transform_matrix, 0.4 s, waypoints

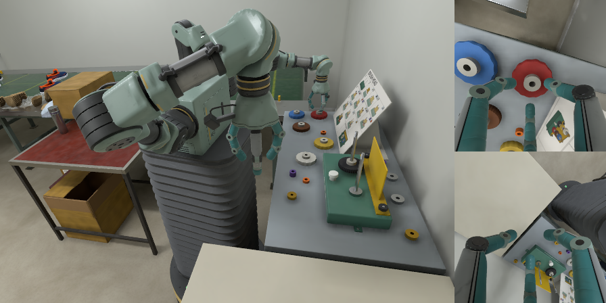R 379 -356 404, 0 0 -100, -34 94 0, 52, tips 0 -34 146, 30 17 146, -29 17 146. L 389 687 60, 0 0 -100, 56 83 0, 53, tips 0 34 146, 30 -17 147, -30 -17 146. Base. Camera 541 -806 736, -38 75 -54, 91 39 -10
right matrix: -0.939 -0.344 -0.002 0.379 -0.344 0.939 -0.002 -0.356 0.003 -0.001 -1.000 0.404; gripper: 0.052; thumb: 0.000 -0.034 0.146; index: 0.030 0.017 0.146; middle: -0.029 0.017 0.146
left matrix: -0.825 0.565 0.003 0.389 0.565 0.825 -0.004 0.687 -0.005 -0.002 -1.000 0.060; gripper: 0.053; thumb: 0.000 0.034 0.146; index: 0.030 -0.017 0.147; middle: -0.030 -0.017 0.146
base: 0.000 0.000 0.000

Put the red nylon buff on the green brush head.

right matrix: -0.936 -0.352 -0.003 0.379 -0.352 0.936 -0.002 -0.356 0.003 -0.001 -1.000 0.404; gripper: 0.051; thumb: 0.000 -0.032 0.147; index: 0.029 0.016 0.146
left matrix: -0.825 0.565 0.003 0.393 0.565 0.825 -0.004 0.689 -0.005 -0.002 -1.000 0.036; gripper: 0.042; thumb: 0.000 0.026 0.146; index: 0.024 -0.013 0.147; middle: -0.023 -0.013 0.146
